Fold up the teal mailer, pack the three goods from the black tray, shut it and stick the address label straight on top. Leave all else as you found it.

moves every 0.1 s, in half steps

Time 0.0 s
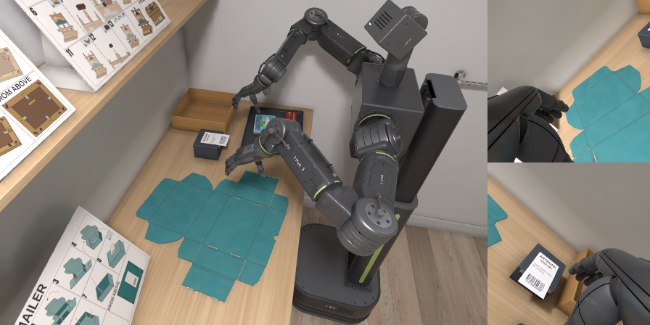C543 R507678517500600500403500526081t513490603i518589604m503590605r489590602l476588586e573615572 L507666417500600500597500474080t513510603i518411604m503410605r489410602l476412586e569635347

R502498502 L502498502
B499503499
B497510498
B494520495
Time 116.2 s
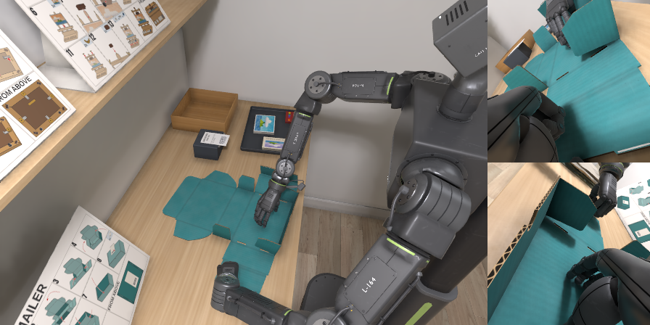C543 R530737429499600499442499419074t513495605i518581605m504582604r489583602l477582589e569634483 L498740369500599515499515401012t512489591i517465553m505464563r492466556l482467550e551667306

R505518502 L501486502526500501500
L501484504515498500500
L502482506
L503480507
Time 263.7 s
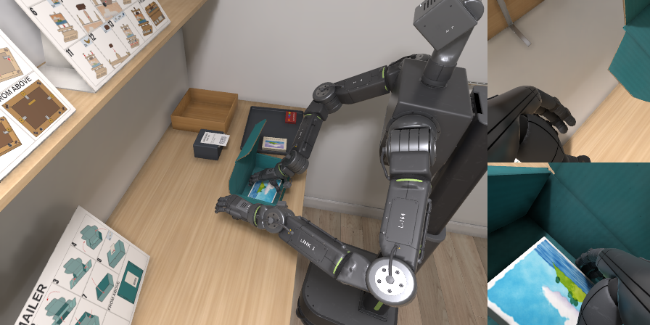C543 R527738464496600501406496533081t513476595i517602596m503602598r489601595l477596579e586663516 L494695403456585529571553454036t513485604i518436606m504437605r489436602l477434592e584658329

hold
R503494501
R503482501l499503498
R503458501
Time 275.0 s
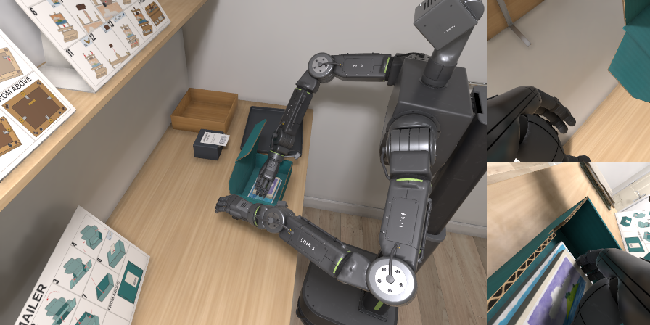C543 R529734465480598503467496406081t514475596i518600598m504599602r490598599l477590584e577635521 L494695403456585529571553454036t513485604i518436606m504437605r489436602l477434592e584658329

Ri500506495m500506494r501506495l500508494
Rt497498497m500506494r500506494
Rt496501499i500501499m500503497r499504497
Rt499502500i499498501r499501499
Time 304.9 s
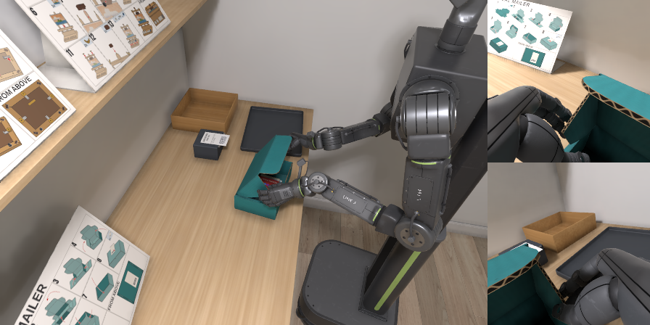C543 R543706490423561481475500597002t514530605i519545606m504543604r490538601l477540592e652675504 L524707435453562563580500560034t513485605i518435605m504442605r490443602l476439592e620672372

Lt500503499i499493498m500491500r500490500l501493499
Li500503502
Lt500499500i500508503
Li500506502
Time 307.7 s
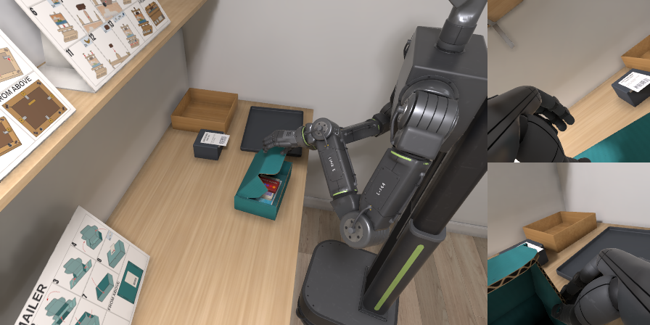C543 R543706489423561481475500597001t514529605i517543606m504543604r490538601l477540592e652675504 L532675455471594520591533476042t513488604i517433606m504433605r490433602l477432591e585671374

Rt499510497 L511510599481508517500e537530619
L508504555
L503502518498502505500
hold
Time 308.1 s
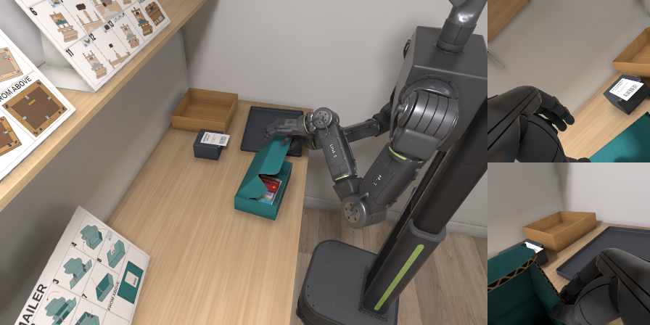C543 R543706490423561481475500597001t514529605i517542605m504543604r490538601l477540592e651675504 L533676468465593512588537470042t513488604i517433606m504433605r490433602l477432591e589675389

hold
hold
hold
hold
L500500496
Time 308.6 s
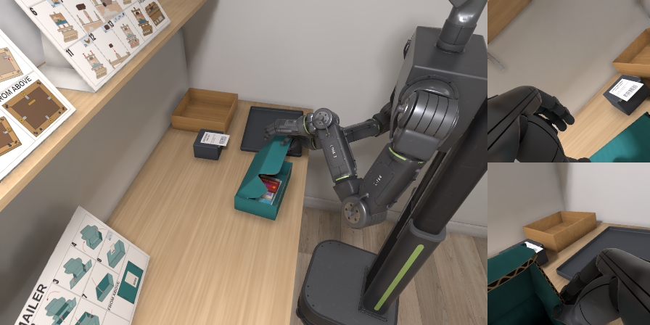C543 R543706490423561481475500597002t513529605i517542605m504543604r490538601l477540592e652675504 L533676468464593513587538469042t513488604i517433606m504433605r490433602l477432591e590675389

hold
hold
Rt499511497
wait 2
L502518490498500496500
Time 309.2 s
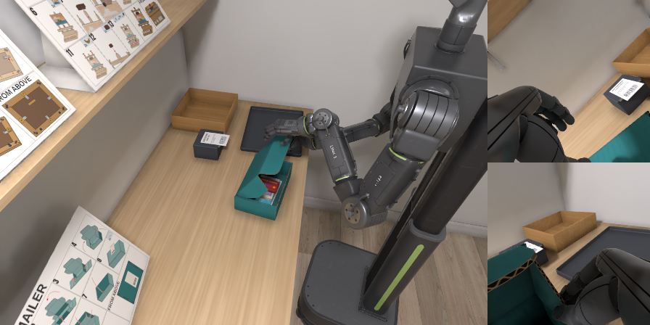C543 R543706490423561480475500597001t512529605i517542605m504543604r490538601l477540592e652675504 L533676468465593513587538469042t513488604i517433606m504433605r490433602l477432591e590675388

L502536484497500493500e521502487
L504546483495500489500e522502491
L502544490496500484500
L498542496494500481500
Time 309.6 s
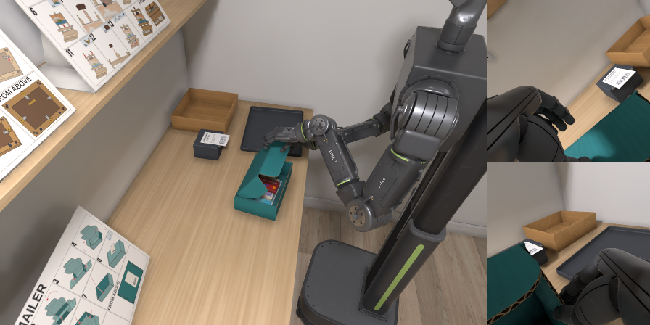C543 R543707489424561480475500597000t512529605i517541605m504543604r490538601l477540592e652675504 L533684466471595510590530468041t513487604i517433606m504433605r490433602l477432591e592675387

L494542500493500479500t499501501
L488540503493500479500t499502501
L484538504493500479500t498502501
Rt501510497i500493497 L481534506494500481500t498503500
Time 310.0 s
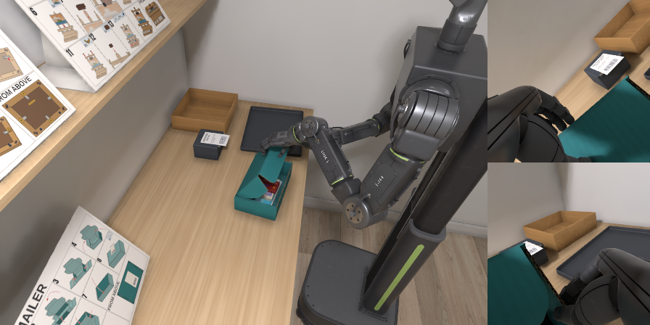C543 R543707489424561480475500597000t511529605i517541605m504543604r490538601l477540592e651675504 L531690466484599506593517467042t513488605i517433606m504433605r490433602l477432591e590675390

Rt501508497m500501500r500501500 L479528507493500483500
Rt501507498i500494498 L484520502495500489500
Ri500496499
Rt501509497
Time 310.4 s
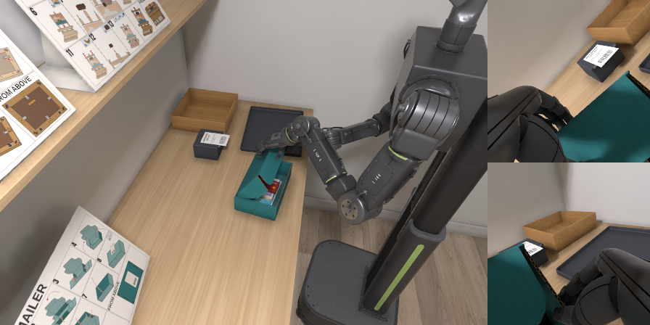C543 R543707490424561480475500597001t512528605i518540605m504544604r490538601l477540592e651675504 L529693467491600503594510467045t512491604i517433606m504433605r490433602l477432591e588674393

Rt501507498m499501500r500501500 Lt500497501
hold
Rt501508497i499495498 Lt500496500
Rt500504499i499497499 Lt500496500
Rt499500500i500499500m501499500r500499500 Lt500496500
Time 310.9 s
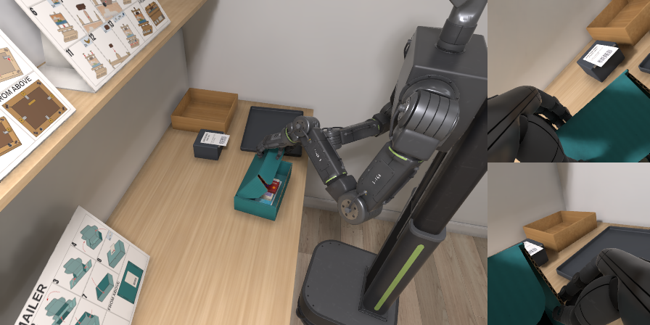C543 R543707489423561480475500597002t513528605i518541605m503545604r490539601l477540592e651675504 L529693467491600503594510467044t512490605i517433606m504433605r490433602l477432591e588674393

Rt500499500i500501500m501500500r500501500l500501500 Lt500496500
Rt500499500i500501501m501502500r500502500l500502500
Rt500498500i500502501m500503500r500503500l500503500 Lt501495500
Rt500498500i500503501m500504500r500503500l499504500 Lt501495499
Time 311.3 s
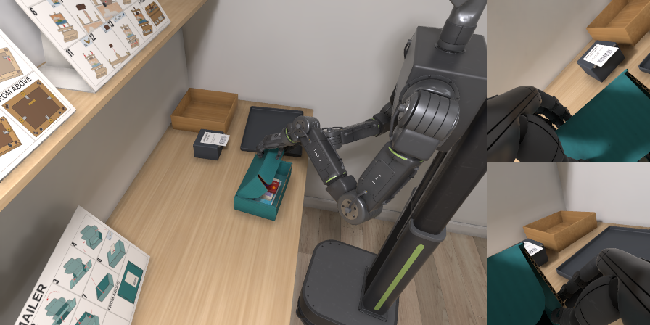C543 R543707489424561480475500597008t512525605i518544606m504547604r490541601l477542591e651675504 L529693467491600504594510467043t512489605i517433606m504433605r490433602l477432591e588674393

Rt500493499i500512500m500509501r500514501l499511501
Rt500489499i499517500m500512501r500517501l499518500
Rt500492500m500512501l500516500
Rt500497500i500510499r500508500
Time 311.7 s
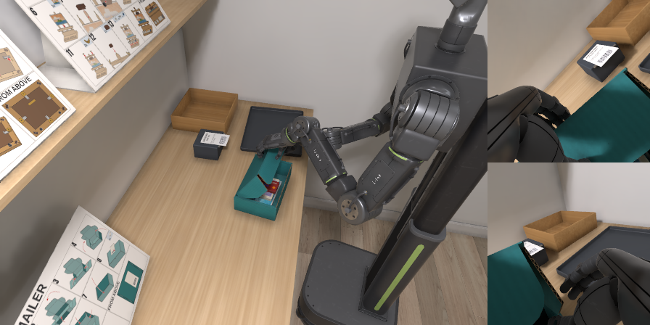C543 R543707489424561480475500597031t512516605i517559606m504559605r490557602l476559592e651675504 L529693467491600504594510467042t512488604i517433606m504433605r490433602l477432591e588674393

Rr500505500l501506500
Lt501496500
Li501501499
Lm500501500
R512492504
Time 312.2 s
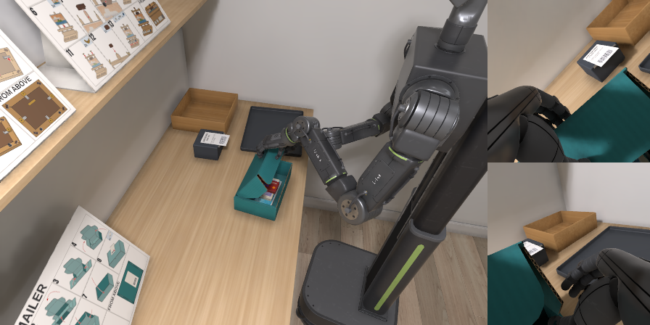C543 R543707489424561480475500597032t512517605i518561605m504561605r490561602l477563592e651675504 L529693467491600504594510467042t513488604i518433605m504433605r490433602l477432591e588674393

R534482509 Li500501500
R554470521 Lt500496501
R566462533 L503500501
R571460546e568474554 Li500501501
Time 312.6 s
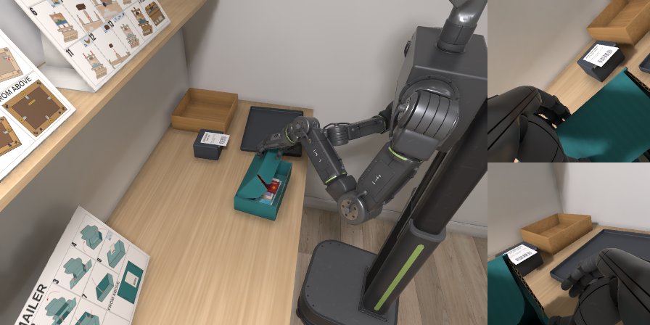C543 R550702493424561480475500597032t512517605i518561605m504561605r490561602l477563592e659673508 L529693467491600504594510467041t513487605i518433605m504433605r490433602l477432591e588674393

R570458553e567466561
R568458558e564460564 Lt501497500
R565456562 Li499501500
R554466556506496500500 L507510495502500504500m499501501
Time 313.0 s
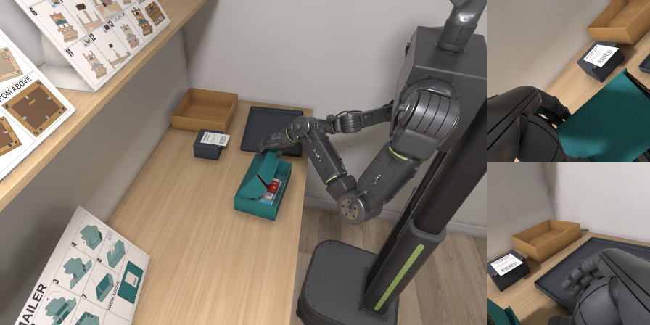C543 R562695502424561480475500597032t512517605i518561605m504561605r490561602l477563592e670667519 L529693467491599504594510467041t512487605i518433606m504433605r490433602l477432591e588674393

R539484540520490500500 L518526490504500509500
R523498525526486500500 L525540487505500517500
R514506514526486500500 L527542487509500527500t501498499m500501500
R508506510523486499500 L527538487511500532500
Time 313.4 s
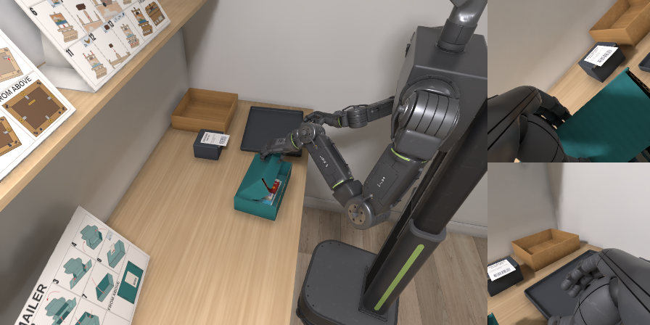C543 R568694508425564482468489594032t512517605i518561605m504561605r490561602l477563592e676661525 L532698466482598506593519468042t513488605i517433606m503433606r490433602l477432591e593675388

R508506508522488500500 L525536487512500534500t501497499
R508506510524488501500 L525538487514500538500i501502499m501501499e550500459
R510510513529484501500 L528544488513500542500e554498462
R510510513528484499500 L525540492514502538500t499497500
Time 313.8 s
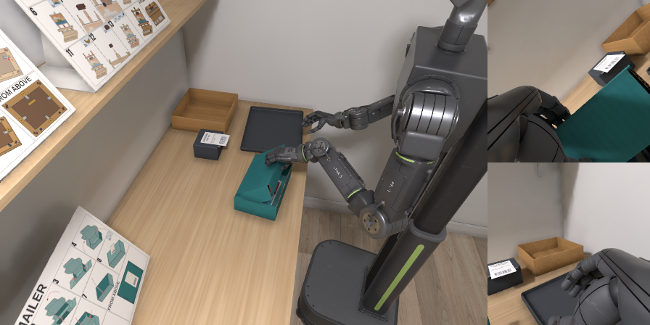C543 R570695510426566486461475589032t512517605i518561605m504561605r490561602l477563592e677659528 L536704464462592513587540470042t514488604i518434605m504433605r490433602l477432591e602675381

L517528495
L507514497505502511500
Lt499497500i500502500m500502500
hold
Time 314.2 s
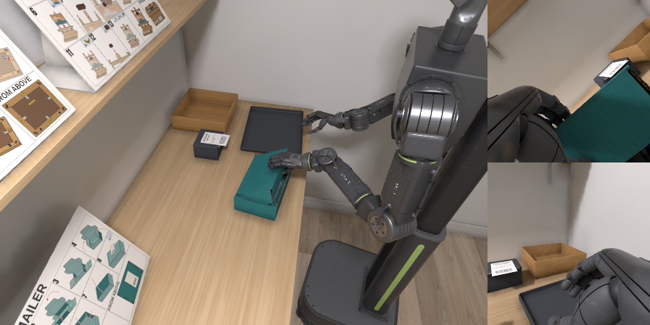C543 R570696511427568488457469585032t512517605i518561605m504561605r490561602l477563592e678658530 L538707463453587517582550471042t513488604i518433605m504433605r490433602l477432591e605675379

L500500500i499502501
hold
hold
R497498499 Lt499496501
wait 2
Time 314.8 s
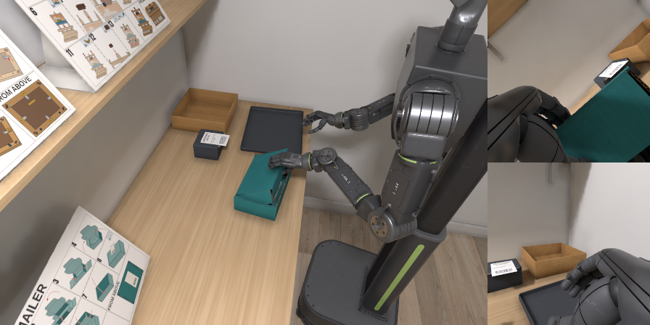C543 R570696512427568488457469585032t512517605i518561605m504561605r490561602l477563592e678658530 L538707464453587517582550471042t513488605i517434606m504433605r490433602l477432591e605675379

Lt499496500m499502500
hold
R499500498 Lt499496499i501502499
hold
R499500498503500501500 L498504496501500502500i501501499
R502504504513494501500e498492512 L504514494504500509500m501501499
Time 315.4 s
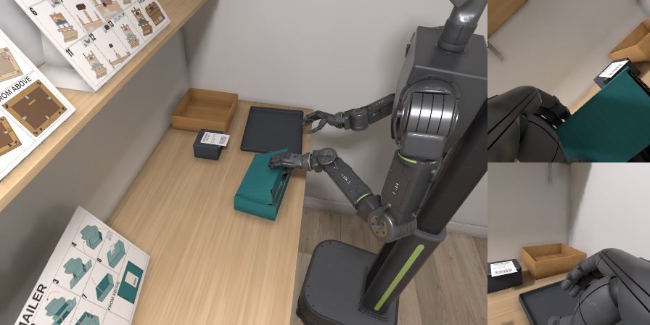C543 R570696512427567488457468584032t512517605i518561605m504561605r490561602l477563592e677658530 L538707464453586517582550471042t513488605i518434605m503434605r490433602l477432591e605675379

R506508510526486500500 L510526492506500519500
R509510516534482499500 L513534490507500523500
R509510516537482500500 L514534492507500521500m500502500
R504506509526488500500 L513526495506500515500
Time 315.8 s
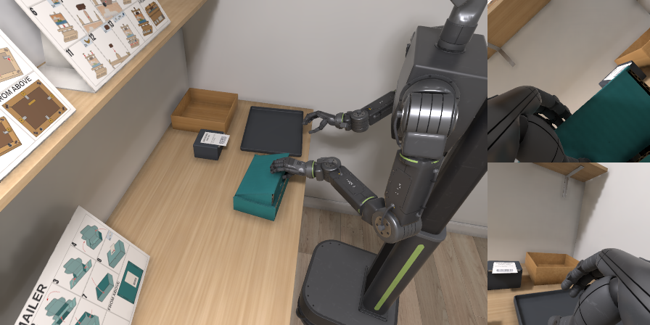C543 R572698514428569494449453572032t512517605i518561605m504561605r490561602l477563592e678655533 L539712463443580520575560474043t513488604i518432605m504432605r490433602l477432591e608675378

R502502504 L507514497i499503500m500503500
hold
Li499504501
Lm500504500r499500500
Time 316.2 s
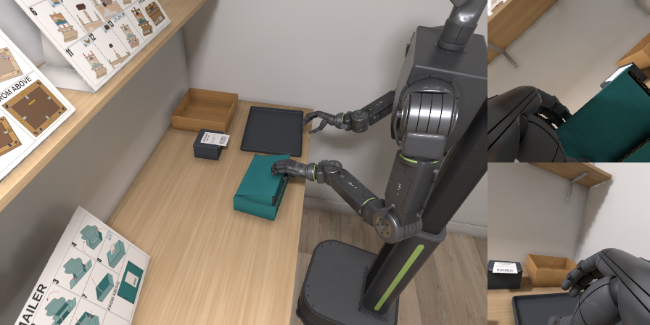C543 R572698515428570496448451570032t512517605i518561605m504561605r490561602l477563592e678655534 L540713462441578521574562475044t512488604i518432606m504432605r490433602l477432591e609675378

hold
R500500500509496501500 L503500497497500493500t499503500i500497500m500498500r500494500l500493500
R499504507522490500500 L506498493492500482500t499510500i500490500m500491500r500488500l500488499
R494504511533488501500 L510498494492502475500t499512500i500487499m500488499r500488500l500489498
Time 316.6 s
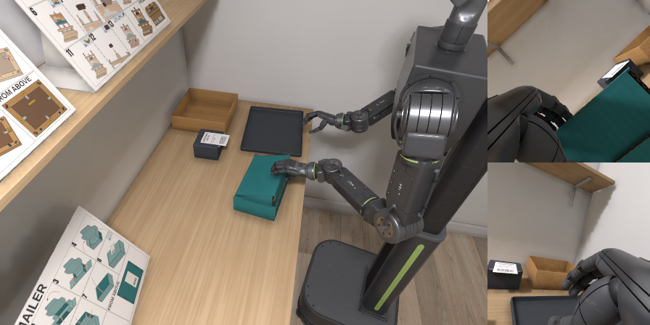C543 R571698516428570498446446564032t512517605i518561605m504561605r490561602l477563592e678654534 L541713462446582519578557473055t512494605i518426606m503427606r489425602l477423591e609675378

R488504514538486503500 L513500495493502477500t499511500m500489499
R480502515541488505500 L513506495495502483500t501505499i500496499m500495499
R473500513541490505500 L515514494495500489500t501501500m500499500
R467496514544492506500 L515520494497500493500i500501500m500501500
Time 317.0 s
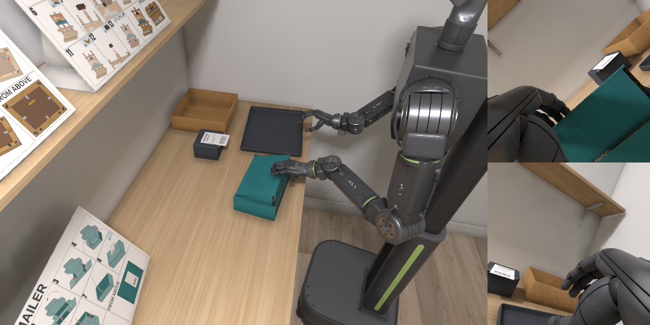C543 R568699519427567510443431546032t512517605i518561605m504561605r490561602l477563592e675655535 L543715461454588516582548471071t512501604i518418605m503418605r489420602l477419589e610674378

R460496513542494506500 L515528494i500503501m500503501
R455494512542494508500 L515532494i500504501
R454494510542494508500 L513534495501500502500m500504501
R463494509535496507500 L511532495502500504500i500505501m500505500
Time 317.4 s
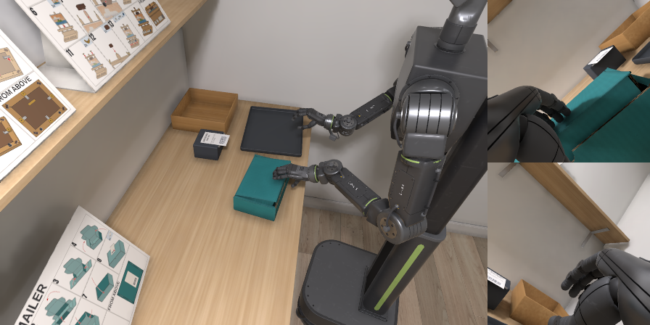C543 R560698522423560524445420525032t512517605i518561605m504561605r490561602l477563592e670659534 L545720460455588516583548471070t512501605i518419605m503418605r489420602l477419589e612674378

L507530497502500506500m500505500
R490496502 L505524496m500505500
L503518497i500504500m500505500
R501498497502500499500 L501512497
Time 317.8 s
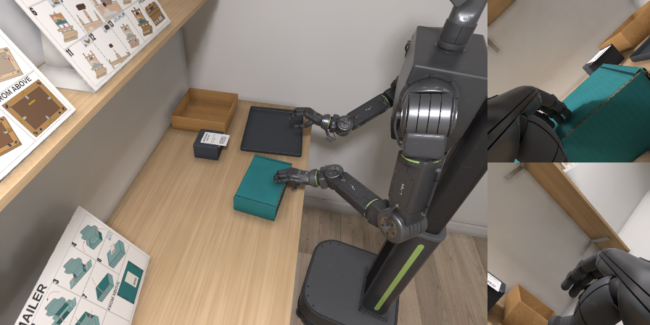C543 R558697523423557527446418519032t512517605i518561605m504561605r490561602l477563592e667660533 L546724460453587517582550471067t512501605i518422606m503421605r489420602l477419589e612674379

L501508497500500500500
L501484491500502500500
L502452480499506498500i500501500
L489430459498514494500i500499500m500501500
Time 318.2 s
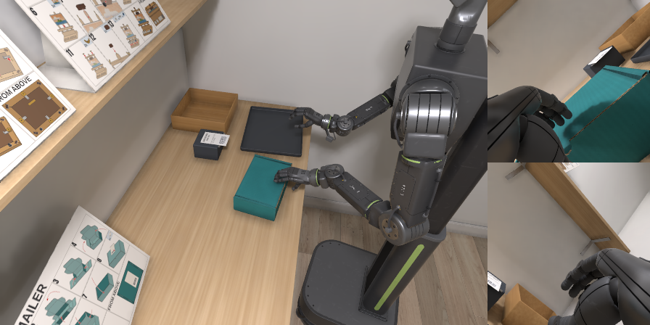C543 R558697523423557527446418519032t512517605i518561605m504561605r490561602l477563592e667660533 L546720458454587517581549469065t512501605i518423605m503424605r489420602l477419589e612674377

L469428437495524493500i500498500m500497500e452472401
L448438422494532492500i500498500
L436450414494536490500
L431456412494538490500i500499500
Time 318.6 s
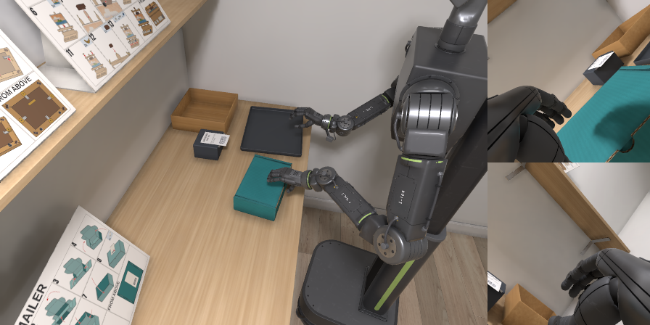C543 R558697522423557527446418519032t512517605i518561605m504561605r490561602l477563592e667660533 L537710446462590522577544453067t512501605i518421605m503421605r489420602l477419589e601668358

R500500500 L429460413494538490500
L429462413492538490500
L429462413491538489500
L429462413493538488500
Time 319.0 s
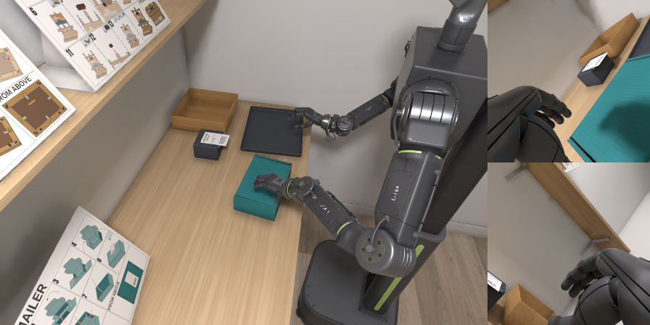C543 R558697523423557527446418519032t512517605i518561605m504561605r490561602l477563592e667660533 L526704431473593525566536434067t512501605i518421605m503421605r489420602l477419589e581650341

L428464411493538488500
L438468424494530492500
L462478451
hold
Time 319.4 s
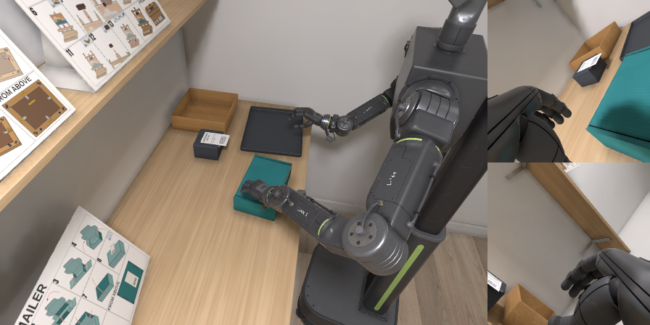C543 R558697522423557527446418519032t512517605i518561605m504561605r490561602l477563592e667660533 L516699420481595525556532423067t512501605i518421605m503421605r489420602l477419589e568630334

L500496494499502498500
hold
hold
hold
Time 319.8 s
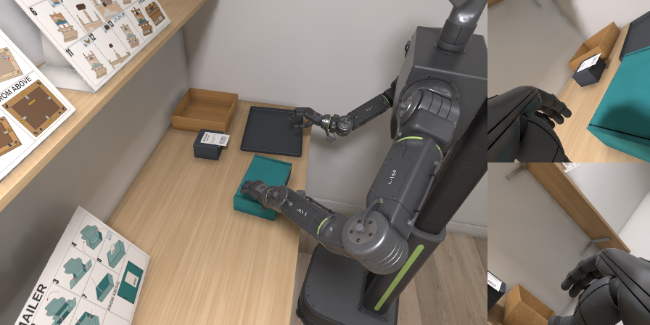C543 R558697523423557527446418519032t512517605i518561605m504561605r490561602l477563592e667660534 L516699420482595525555531423067t512501605i518421605m503421605r489420602l477419589e567628333

hold
hold
R504498500
Re497496508 L503498503
hold
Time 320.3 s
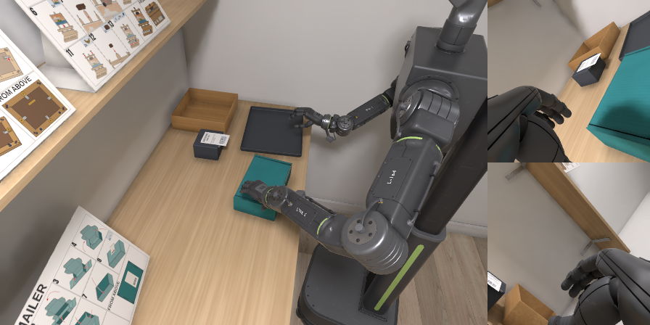C543 R558697523423557527446418519032t512517605i518561605m504561605r490561602l477563592e667660534 L516699420482595525555531423067t512501605i518421605m503421605r489420602l477419589e567628333

R503500501
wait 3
R503498501
L502498499
Re503508503 Le495498498
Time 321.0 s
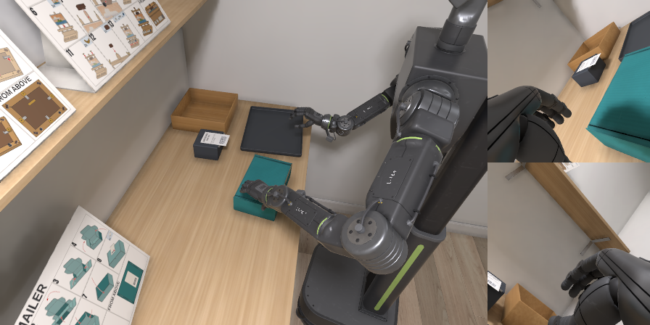C543 R558697523423557527446418519032t512517605i518561605m504561605r490561602l477563592e667659535 L516699420482595525555531423067t512501605i518421605m503421605r489420602l477419589e567629333

R502498499e505516507 L502496499e493502494
Re508522510 Le494506492
R502496499e507524512 Le496508491
Re507528512 Le496510491
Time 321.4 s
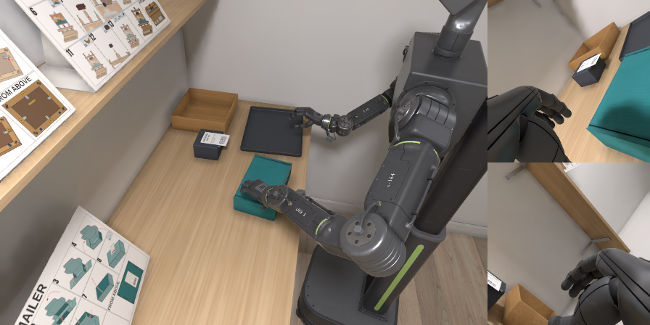C543 R558697523423558527446418519032t512517605i518561605m504561605r490561602l477563592e668662536 L516699420482595525555531423067t512501605i518421605m503421605r489420602l477419589e566629332

Re508532514 Le496512491
Re508536514 Le496514491
Re507536517 Le498514490
Re506536515 Le498516490
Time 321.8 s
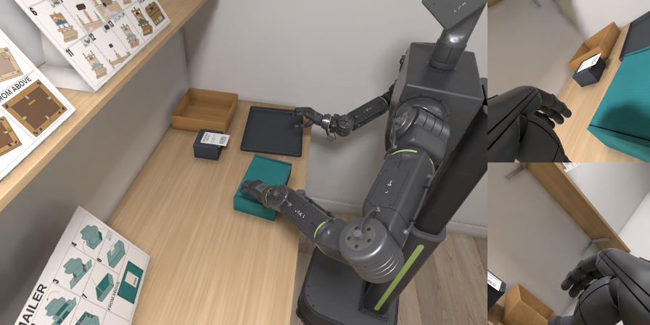C543 R558697523423558527446418519032t512517605i518561605m504561605r490561602l477563592e669668538 L516699420482595525556531423067t512501605i518421605m503421605r489420602l477419589e565631331

Re504536516 Le501516491
Re502536516 Le501518491
Re502536516 Le503520492
Re500534515 L503500501e503520492
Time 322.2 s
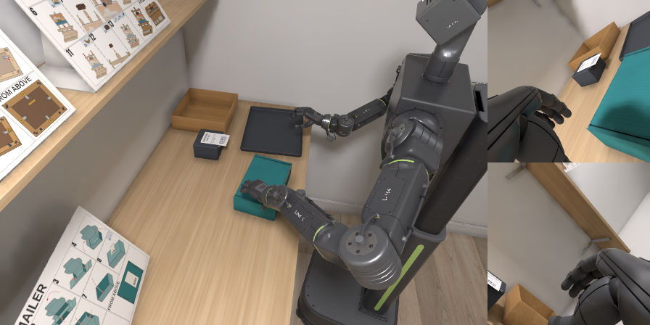C543 R558697523423558527446418519032t512517605i518561605m504561605r490561602l477563592e670674541 L516699420482595525556531423067t512501605i518421605m503421605r489420602l477419589e566634329

Re499530513 Le504518494
R502500499e500526511 Le504516494
R502502499e499520509 Le503514497
Re500516506 L502500499
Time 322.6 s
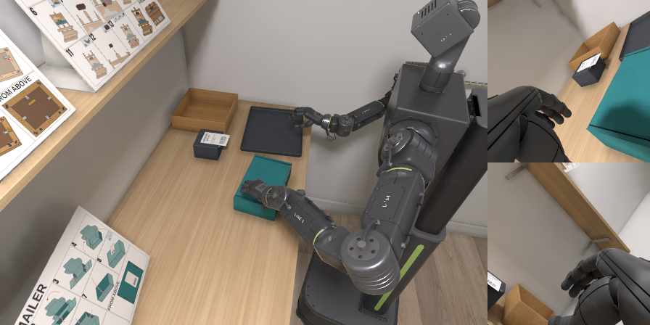C543 R558697523423558527446418519032t512517605i518561605m504561605r490561602l477563592e670679543 L516699420482595525556531423067t512501605i518421605m503421605r489420602l477419589e566637328

hold
hold
hold
hold
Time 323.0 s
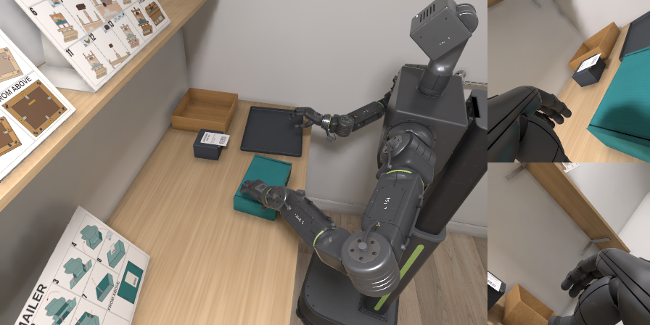C543 R558697523423557527446418519032t512517605i518561605m504561605r490561602l477563592e670680544 L516699420482595525555531423067t512501605i518421605m503421605r489420602l477419589e566638328

R461510495499496498500t500498500i500503500m499503500r500503500l500503500 L503500501
R418518491498490496500
R386524487498486496500t500498500i500502500
R376524485498486494500m500501500e396542480
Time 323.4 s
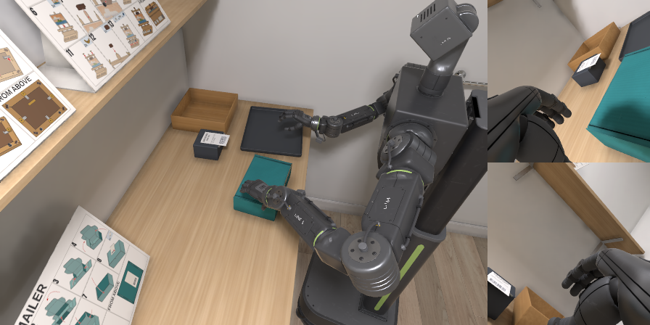C543 R544700521423559523443419516036t512516605i518564605m503564605r490564602l477566592e662685541 L516699420482595525556531423067t512501605i518421605m503421605r489420602l477419589e566638328

R376524483498486494500e392532480
R378524482498486494500e389524479
R378526484498486494500e390516477
R377528486500486494500
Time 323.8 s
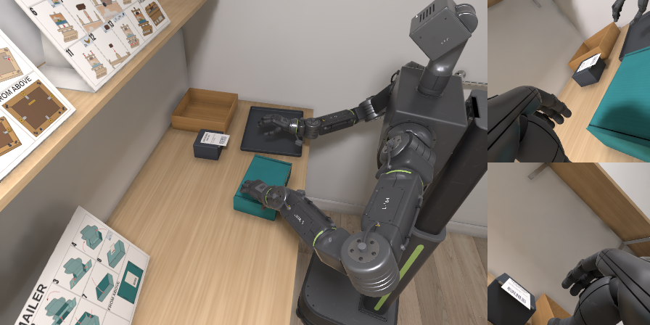C543 R523705518423562516440421513036t512515605i518564605m503564605r490564602l477566592e643690537 L516699420482595525555531423067t512501605i518421605m503421605r489420602l477419589e566638328

R379534490500486494500
R380540494498488496500
R387552500
R400560505499496498500e404508427
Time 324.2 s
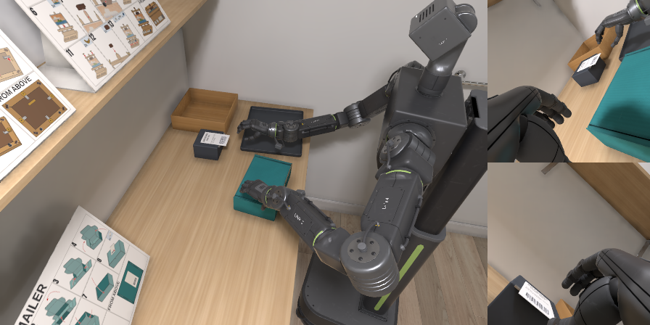C543 R502713518423563511438422509036t512515605i518564605m503564605r490564602l477566592e625692529 L516699420482595525555531423067t512501605i518421605m503421605r489420602l477419589e566638328

R435550506
hold
R494512502499500498500
R501502502
